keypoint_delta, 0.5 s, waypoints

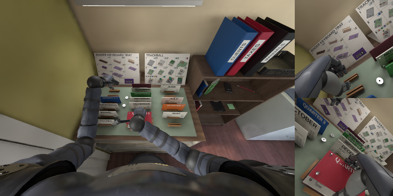R -59 626 281, 2 100 5, -1 -5 100, 86, tips 15 -5 124, 21 96 125, 4 96 125, -13 95 121, -28 92 108. L -254 541 496, 0 99 17, -1 17 -98, 20, tips 15 -29 124, 21 -64 125, 4 -64 125, -13 -65 122, -28 -67 109. Base. Head 0 54. Camera 716, 0 81 58, 100 0 0

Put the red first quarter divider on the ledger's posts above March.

R500540500500499514500501486t500504500i500498500m500501500r500499500l500500500 L440520420500501496500499504t500501500i500500500l501500500 B500500499
